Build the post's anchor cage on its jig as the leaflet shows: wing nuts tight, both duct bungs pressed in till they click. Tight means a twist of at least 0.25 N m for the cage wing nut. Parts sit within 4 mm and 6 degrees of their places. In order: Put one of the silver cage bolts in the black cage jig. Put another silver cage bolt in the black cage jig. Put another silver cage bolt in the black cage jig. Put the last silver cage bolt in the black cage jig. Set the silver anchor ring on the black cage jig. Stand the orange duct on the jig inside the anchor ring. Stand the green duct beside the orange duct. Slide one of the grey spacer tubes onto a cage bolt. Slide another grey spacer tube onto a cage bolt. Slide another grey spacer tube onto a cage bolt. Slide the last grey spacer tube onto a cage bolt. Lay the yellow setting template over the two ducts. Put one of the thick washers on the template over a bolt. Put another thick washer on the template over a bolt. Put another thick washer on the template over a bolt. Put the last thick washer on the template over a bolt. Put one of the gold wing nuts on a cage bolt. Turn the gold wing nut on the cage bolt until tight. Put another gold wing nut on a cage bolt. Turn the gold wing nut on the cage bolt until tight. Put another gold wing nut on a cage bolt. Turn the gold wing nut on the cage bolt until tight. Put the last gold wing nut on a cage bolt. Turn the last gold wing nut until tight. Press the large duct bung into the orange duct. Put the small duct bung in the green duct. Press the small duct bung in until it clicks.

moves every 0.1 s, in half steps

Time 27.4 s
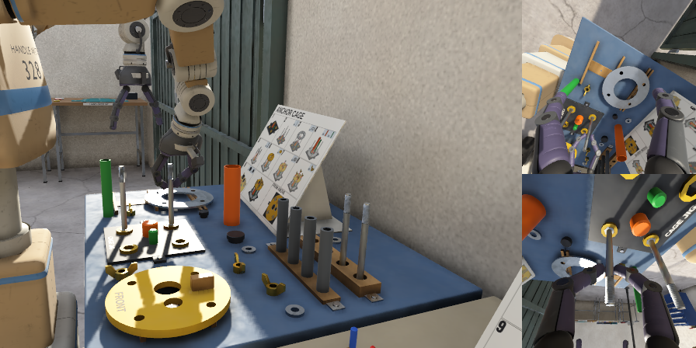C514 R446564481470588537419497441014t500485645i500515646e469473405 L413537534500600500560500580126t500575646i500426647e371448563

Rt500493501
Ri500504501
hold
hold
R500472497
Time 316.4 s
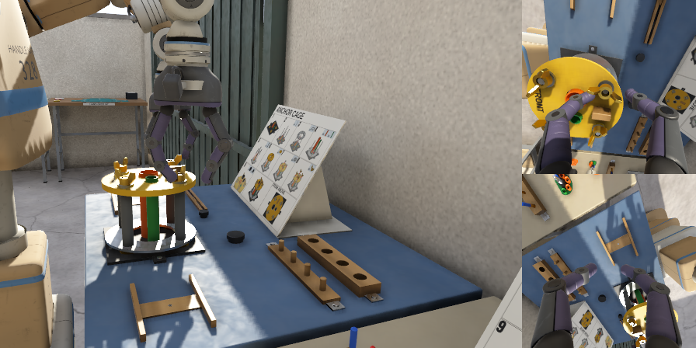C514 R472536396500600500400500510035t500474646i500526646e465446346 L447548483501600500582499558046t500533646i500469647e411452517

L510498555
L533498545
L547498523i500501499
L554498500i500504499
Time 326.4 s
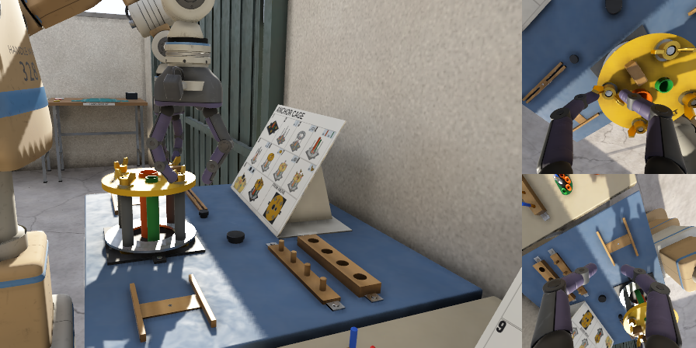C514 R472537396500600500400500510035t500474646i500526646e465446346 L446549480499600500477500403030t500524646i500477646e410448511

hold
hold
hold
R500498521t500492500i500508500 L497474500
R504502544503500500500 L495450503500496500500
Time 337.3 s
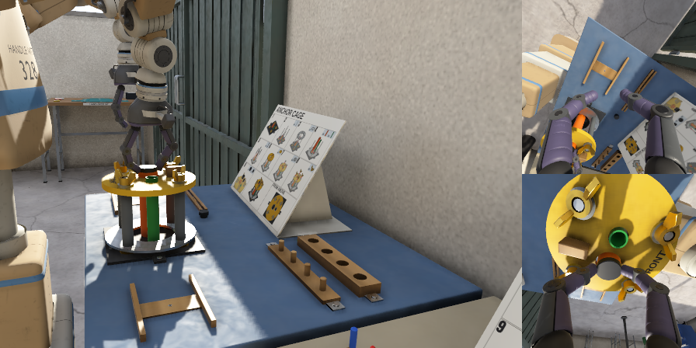C514 R438552467488598516421500439031t500476644i500524645e461455410 L410536531500600500558500581032t500524646i500476646e368447559

hold
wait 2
Rt500520493i500470488
R498496496t500501500i500499500
Rt500498500i500502500
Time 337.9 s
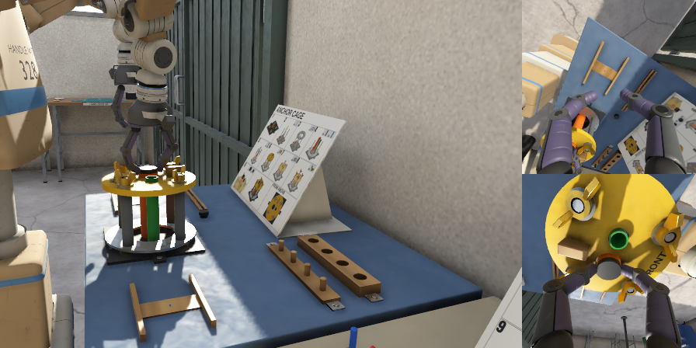C514 R438552467488598516421500439033t500475645i500524646e461456410 L410536531500600500558500581032t500524646i500476646e368447559

R499496499t500496500i500503500
R499494499t500493500i500506500
R500490497t500492501i500508501
R498486496t500495501i500506501
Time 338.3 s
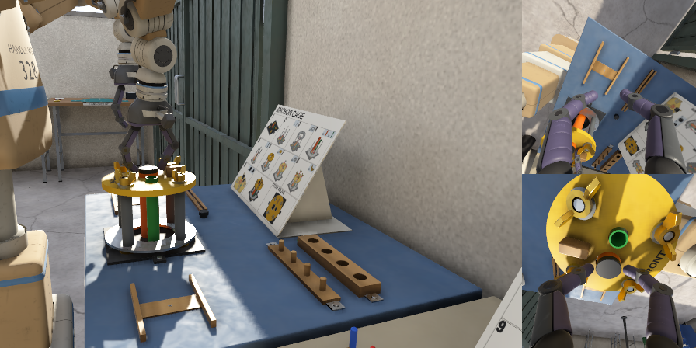C514 R438551467488598516421500439046t500468645i500530646e461455410 L410536531500600500558500581032t500524646i500476646e368447559

R498484496
hold
R499494499
hold
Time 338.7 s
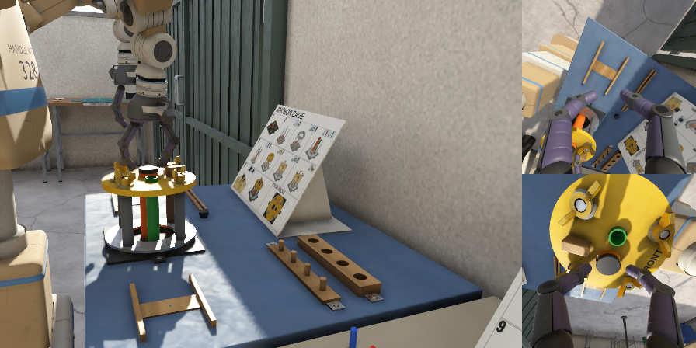C514 R438549467488598516421500439051t500466646i500533647e461454409 L410536531500600500558500581032t500524646i500476646e368447559

hold
R498478496 L518500486501498499500t500503500i500498500
R500456494 L535506475500498497500
R505450486500502500500 L556524464498496496500t500502500
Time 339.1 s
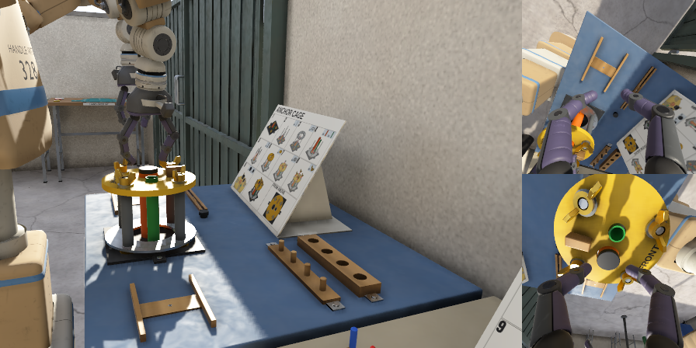C514 R438545467488598516421500439051t500466646i500533647e461451408 L414537529501600500557500582035t500527646i500474646e372447557

R510458474499506499500 L570542457495494493500
R522468450497512497500e509472457 L579558453494492492500
R532476427496518499500e517474438 L582568450494492489500
R540484407494526498500e522482424 L582570450495492488500
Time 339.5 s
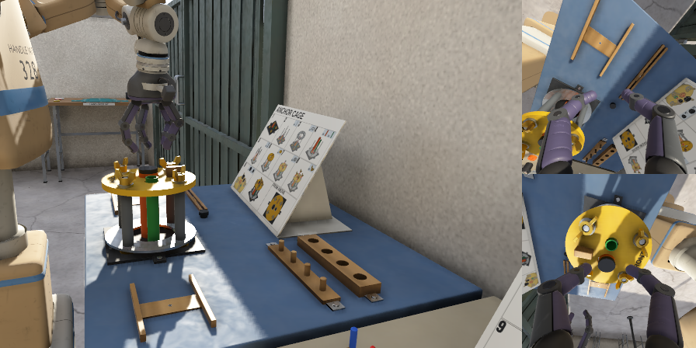C514 R442538458490598515416500446051t500466646i500533647e463445398 L430549520505600496553500585036t500527646i500474646e388455552

R546490394493532496500e522486415 L583572448493490486500
R548492388490536496500 L585574449493490486500
R550494389489538498500 L582572452495490488500
R549496391489538498500 L575566454496492489500
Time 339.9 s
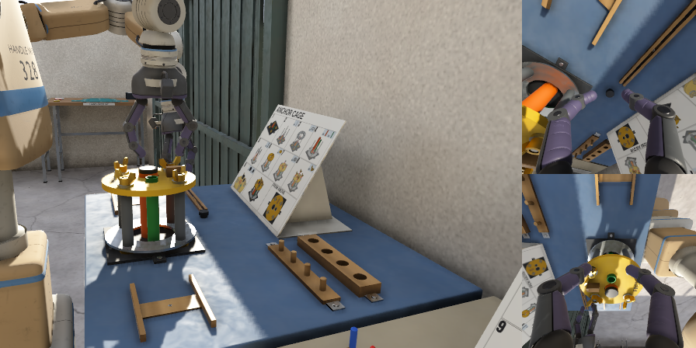C514 R453536435496599511405500469051t500466646i500533647e467443378 L449565509513599493547500588036t500527646i500474646e403468543

R550498389487538497500e502498413 L568560459495494490500
R550498389487536497500e498500415 L551546470497496492500
R549498391489534498500e495506415 L532530482500496494500
R545498401490530499500e492512424 L515512492
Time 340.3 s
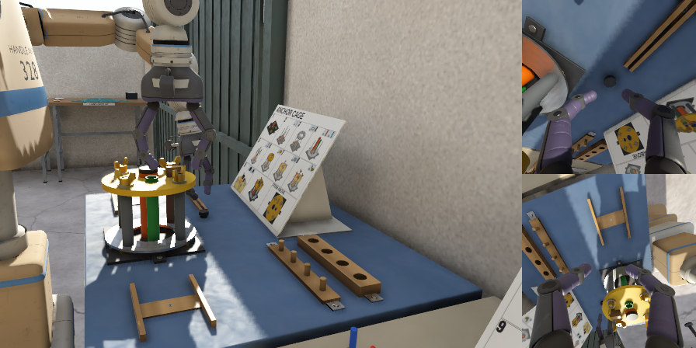C514 R464536411500600505400500495051t500466646i500533647e466443358 L461576503518598491544500590036t500527646i500474646e410477535

R538498411492524501500e490514433 L504504496
R527498436494516500500
R519498458496510499500
R509498481 L497498503
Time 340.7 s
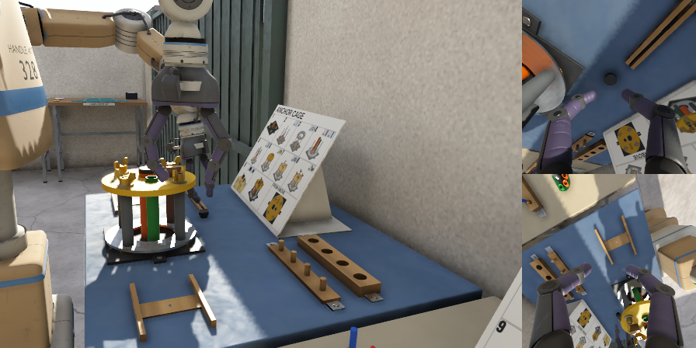C514 R471537396499600501400499509051t500466646i500533647e464446346 L462577502519598491543500590036t500527646i500474646e410478534

R502496494
hold
R497498500
hold
hold
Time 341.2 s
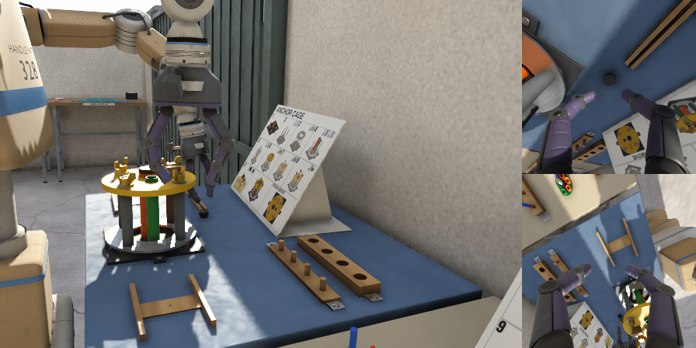C514 R472537395500600500400500509051t500466646i500533647e464446345 L462577502519598491543500590036t500527646i500474646e410478534

hold
hold
R496496502 L496498502
R495496506 L495498506
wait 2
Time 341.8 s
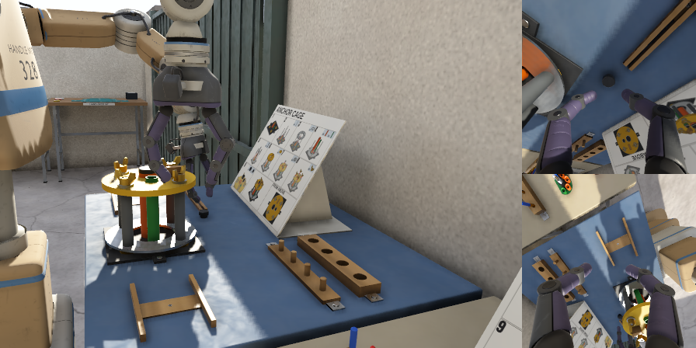C514 R472537396500600500400500509051t500466646i500533647e464446346 L461577503519598491543500590036t500527646i500474646e410478535

hold
L497500500
L497512500
L497528500499500499500
L497534500
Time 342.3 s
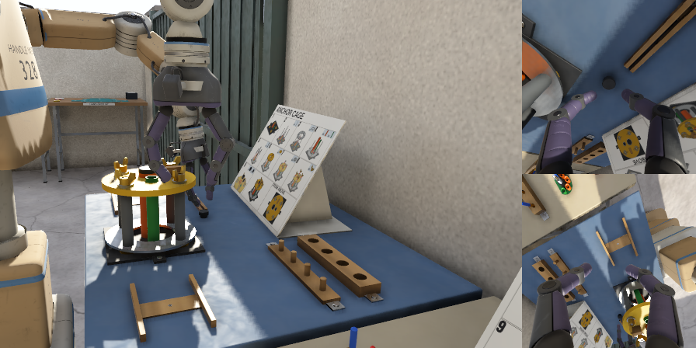C514 R472537396500600501400500509051t500466646i500533647e464446346 L461580503519598491544500590036t500527646i500474646e410480535

L497532500
L496526502
L496518502
L497508500
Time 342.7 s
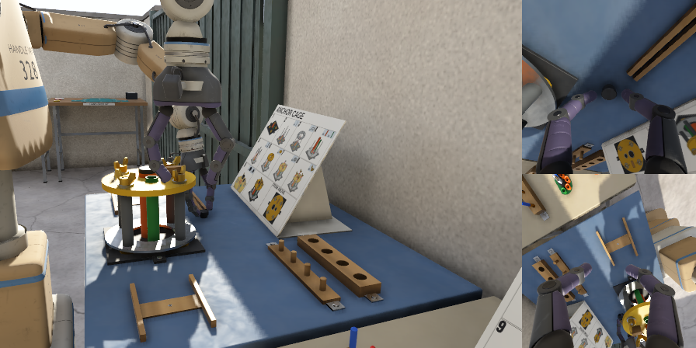C514 R472537396500600500400500509051t500466646i500533647e464446346 L461586503519598491543500590036t500527646i500474646e411485534

L497502500
hold
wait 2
Lt500496500i500504500
hold
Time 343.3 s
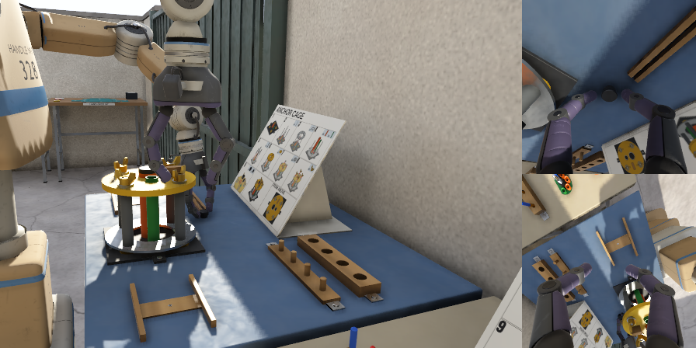C514 R472537396500600501400500509051t500466646i500533647e464446346 L461587503519598491543500590035t500526646i500474646e411485534

Lt500496500i500504500
Lt500496500i500504500
Lt500496500i500504500
Lt500496500i500504500
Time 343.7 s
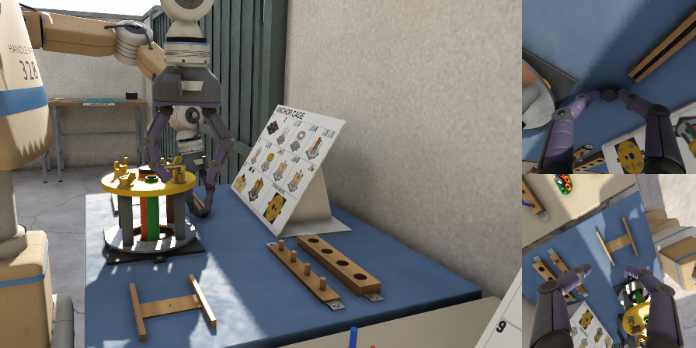C514 R472537396500600500400500509051t500466646i500533647e464446346 L461587503519598491543500590023t500520646i500480646e411485534

Lt500496500i500504500
Lt500498500i500501500
Lt500487495i500520492
Lt500473486i500539477
Lt500464477i500550462
Li500548464
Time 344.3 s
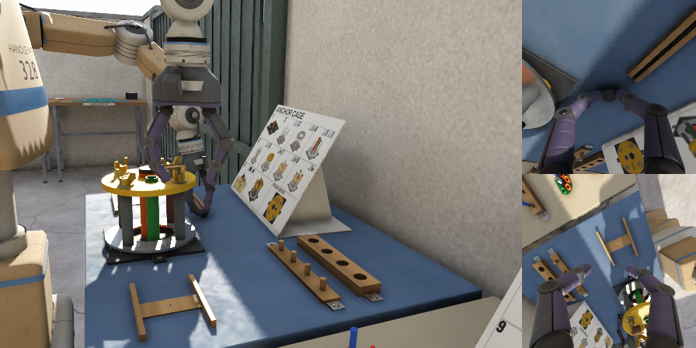C514 R472537396500600500400500509051t500466646i500533647e464446346 L461587503519598491543500590017t500517645i500483645e411485534

L497488500t500465478i500549464
L497468500500502500500e501472499
L497442500500506500500t500466479e499456504
L500420497500510500500e495446506
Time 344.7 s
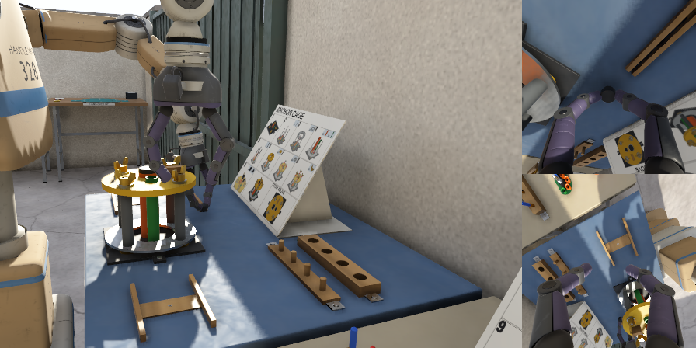C514 R472537396500600500400500509051t500466646i500533647e464446346 L461581502519598491545500589016t500516644i500483645e410480535

L501404493500516500500e493436502
L503392484500524500500
L504388471499528501500
L503392457500530503500
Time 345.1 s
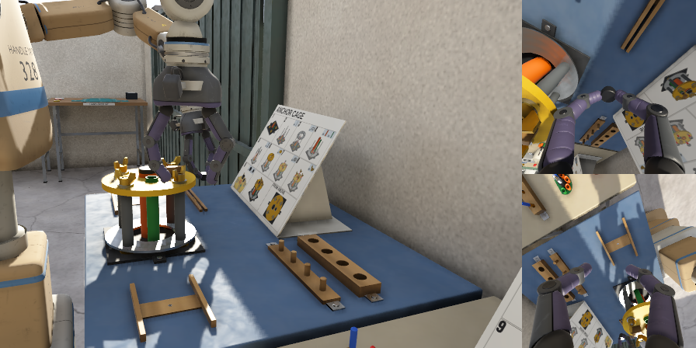C514 R472537396500600500400500509051t500466646i500533647e464446346 L462559499518598488558500581016t500516644i500483645e408465534

L502400440501532501500
L498416426500532500500
L488436417500532500500
L476456409500530500500
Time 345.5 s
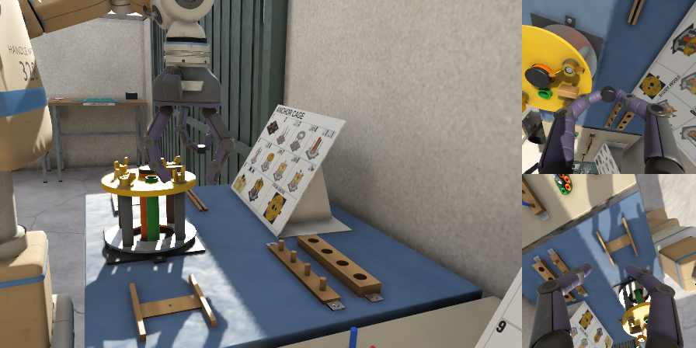C514 R472537396500600500400500509051t500466646i500533647e464446346 L462541484514598485576499565016t500516644i500483645e409454525

L459476405500530500500e508478451
L443496407499530501500e509488460
L431510418499526501500e510500471
L426522432500522500500e510508480
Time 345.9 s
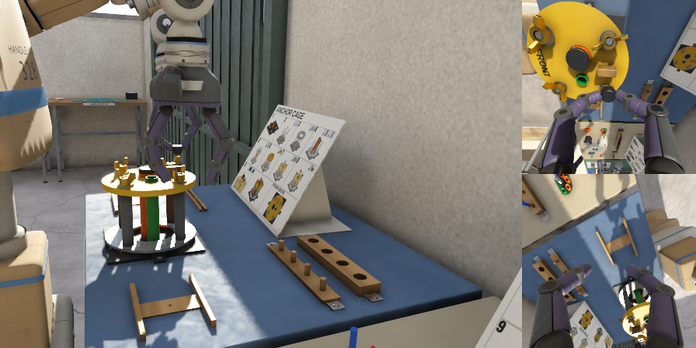C514 R472536396500600500400500509051t500466646i500533647e464446346 L451540464510598482588500547016t500516644i500483645e411451516

L439526457499516499500e508510488
L456526474497512500500e508514494
L475518489e507514498
L489510498500502500500
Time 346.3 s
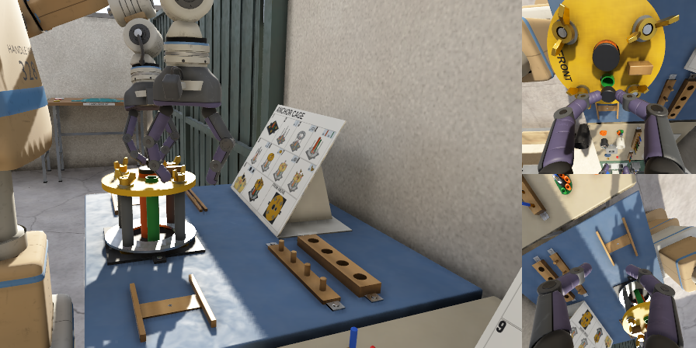C514 R472536396500600500400500509051t500466646i500533647e464446346 L442545457509598481592500539016t500516644i500483645e412453515

L494502500500502500500
hold
hold
L497508503
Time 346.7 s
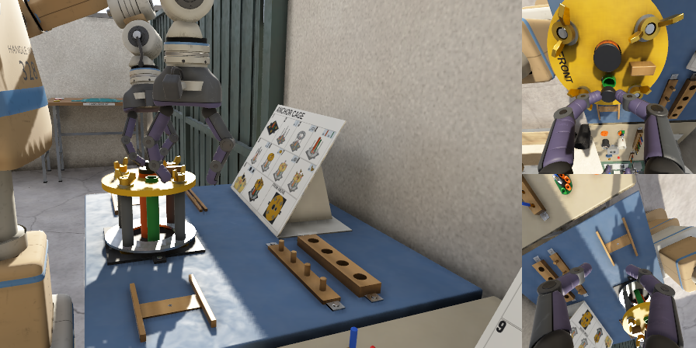C514 R472537396500600501400500509051t500466646i500533647e464446346 L442546457508598481592500538016t500516644i500483645e412453515

L498518506500500503500
L497520503
L499516501
L497514500
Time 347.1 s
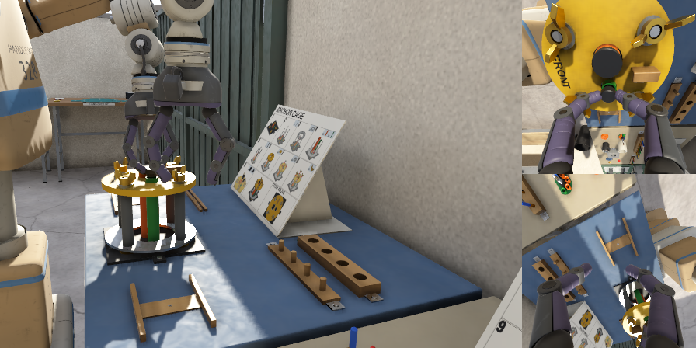C514 R472537396500600500400500509051t500466646i500533647e464446346 L442550457507598481592501538016t500516644i500483645e414456514

L496512502
L496510502
hold
hold
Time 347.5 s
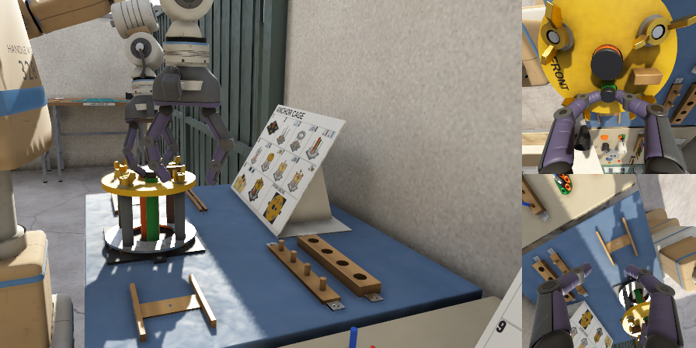C514 R472536396500600501400500509051t500466646i500533647e464446346 L442551457507598481592501538016t500516644i500482645e414457515

L496500502t500474486i500541475
L496494502t500491496i500516494
Lt500501500i500499500
Lt500502500i500497500
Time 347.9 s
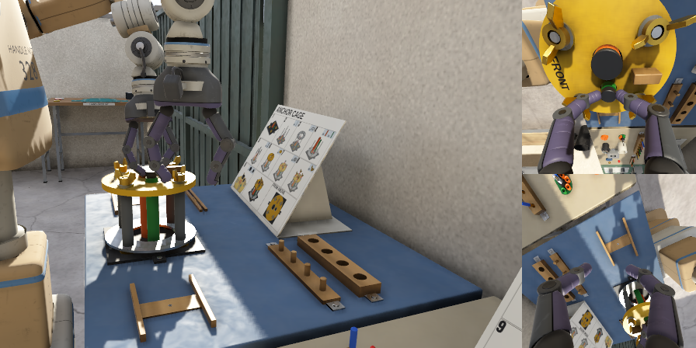C514 R472537396500600500400500509051t500466646i500533647e464446346 L442551457507598481592501538020t500518645i500481646e414457515

Lt500504500i500496500
Lt500508500i500494500
L499496501t500508501i500494500
Lt500505501
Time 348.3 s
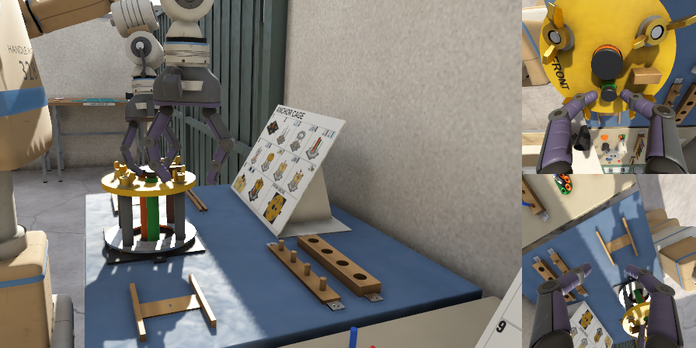C514 R472537396500600500400500509051t500466646i500533647e464446346 L442550457507598481592501538034t500526645i500475646e414457515

R496496504 L497494500t500502501i500498501
R488488516500498500500 L496476502
R480478535500494500500 L495456503
R467480562499488499500 L492450512500498500500
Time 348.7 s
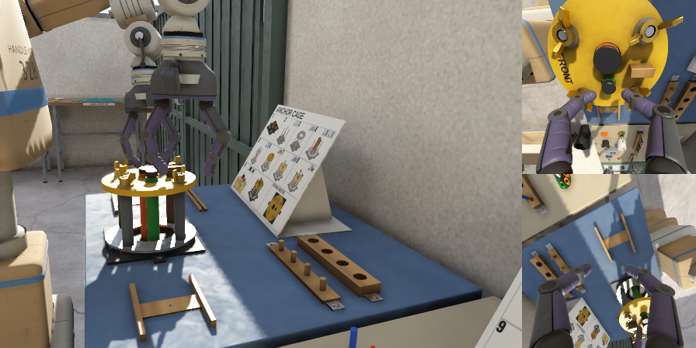C514 R469534401500600500400500506051t500466646i500533647e464444349 L442545458507598481592501539037t500527646i500473647e413454515

R457488585500482500500e507476586 L486458525501494501500
R448496601500478500500 L476468551503490500500
R444500608500474500500 L465476576504486501500
R443506610501472501500 L456482595507482504500e459478568
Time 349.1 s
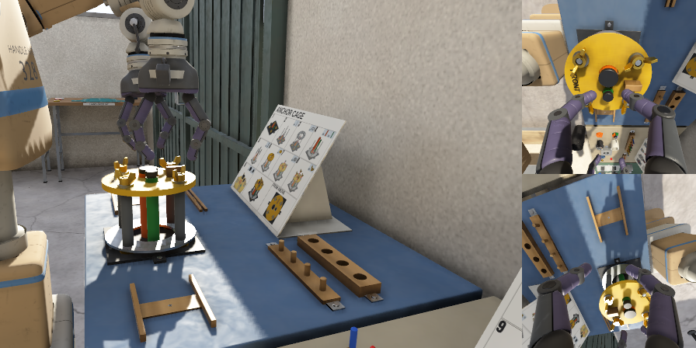C514 R459534422500600499401500489051t500466646i500533647e465440371 L436539470508598484589500547037t500527646i500473647e407449524

R443510610501472501500 L451486606509478505500e451480571
R444512605503472500500 L450490608509474505500e445486571
R443516607503472500500 L449494612509472508500e441492570
R449520597501478501500 L450494611509472508500
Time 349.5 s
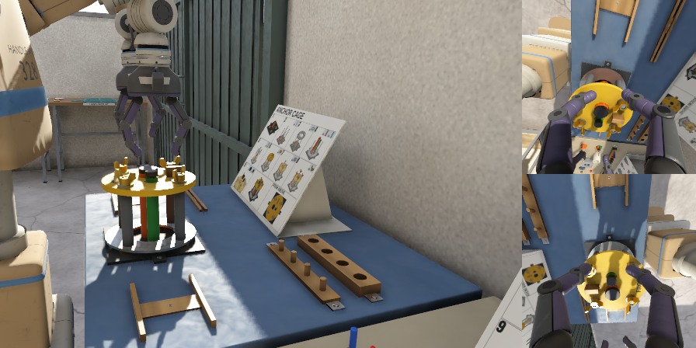C514 R447537445500600500405500469051t500466646i500533647e461441395 L426537494507599491578501563037t500527646i500473647e395445540

R457522585501482501500 L451494609509472508500
R471522557501488499500 L451496609509474508500
R482522532501492499500 L451496609509474508500
R494514510 L455496599507478507500e433506542
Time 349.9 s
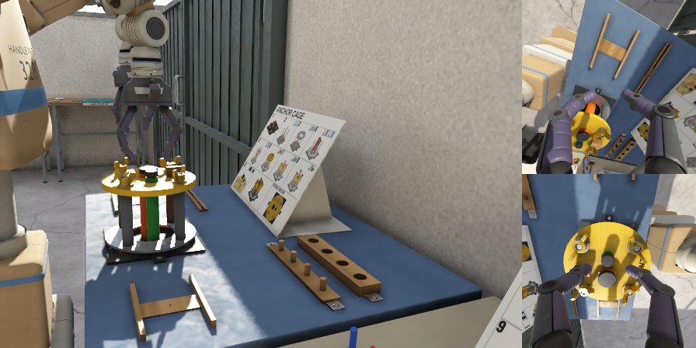C514 R441543457500600499408500461051t500466646i500533647e455446410 L416537518503600497564501577037t500527646i500473647e379447553

R499504501 L460496587507482507500
L471498563506488505500
R500498497 L480498541
L490496520501498501500
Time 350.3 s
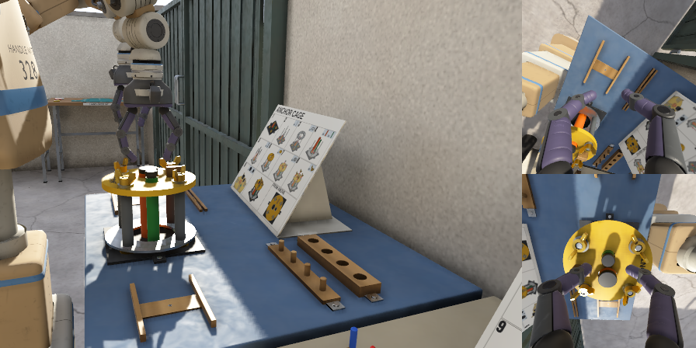C514 R441543457500600500408500461051t500466646i500533647e456446410 L410537531500600499559500581037t500527646i500473647e368448560

L495496506501498501500
hold
L500498497
hold
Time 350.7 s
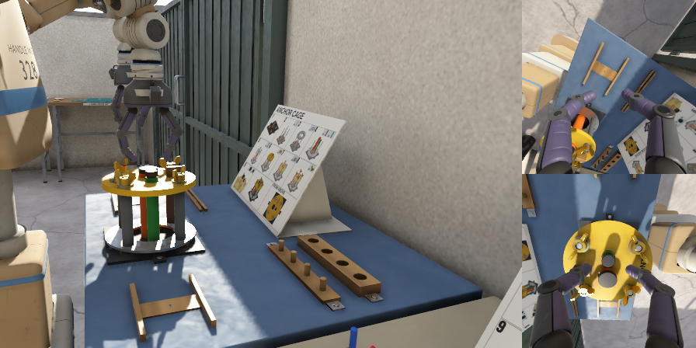C514 R442543457500600500408500461051t500466646i500533647e456446410 L410537532500600500558500582037t500527646i500473647e368449560

hold
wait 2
R500498494 L500496494
R501498493 L501496493
hold
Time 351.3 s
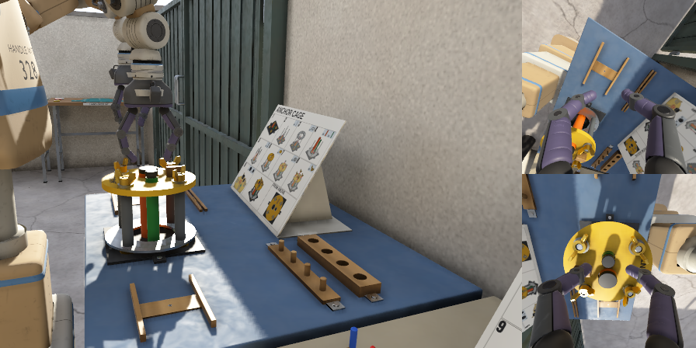C514 R442543457500600500408500461051t500466646i500533647e456446410 L410537531500600500558500581037t500527646i500473647e368449560

hold
hold
Rt500505500i500495500
hold
Rt500505500i500495500
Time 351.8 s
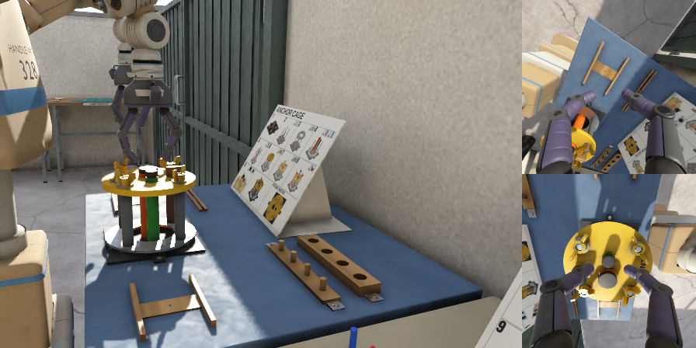C514 R442543457500600500408500461043t500470646i500530647e456446410 L410537531500600500558500582037t500527646i500473647e368449560

Rt500505500i500495500
Rt500505500i500495500
Rt500505500i500495500
Rt500504500i500495500
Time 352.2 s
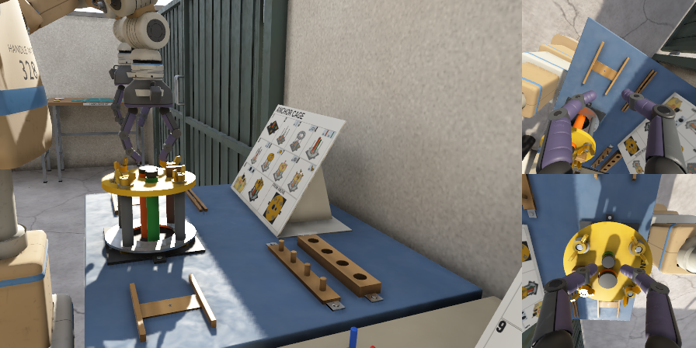C514 R442543457500600500408500461032t500476646i500524647e456446410 L410537531500600500558500582037t500527646i500473647e368449560

Rt500504500i500495500
Rt500504500i500495500
Rt500504500i500495500
Rt500504500i500495500
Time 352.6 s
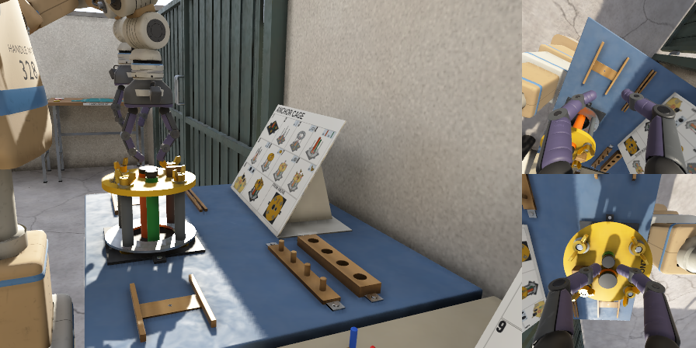C514 R442543457500600500408500461021t500481646i500519647e456446410 L410537531500600500558500582037t500527646i500473647e368449560

Rt500504500i500495500
Rt500504500i500495500
Rt500504500i500495500
Rt500504500i500495500
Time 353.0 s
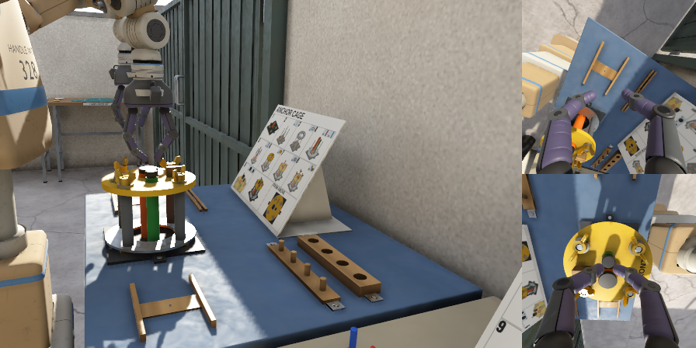C514 R442543457500600500408500461011t500485646i500513647e456446410 L410537531500600500558500582037t500527646i500473647e368449560

Rt500504500i500495500
Rt500504500i500495500
Rt500504500i500495500
Rt500504500i500495500
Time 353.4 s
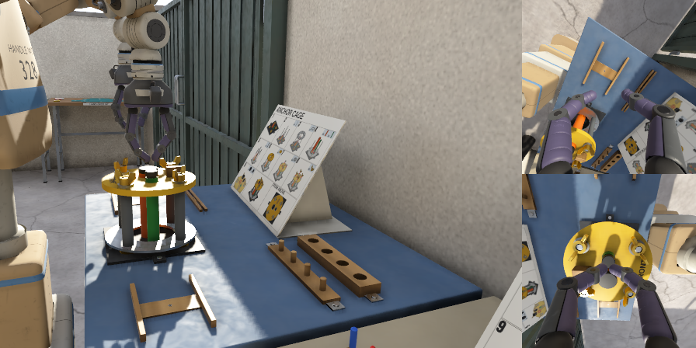C514 R442543457500600500408500461000t500490646i500507647e456446410 L410537531500600500558500582037t500527646i500473647e368449560

Rt500504500i500496500
Ri500499499
Rt500508497i500487494
Rt500507497i500488495
Rt500503499i500494498
hold
Ri500494498
Rt500503498
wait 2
Ri500495497
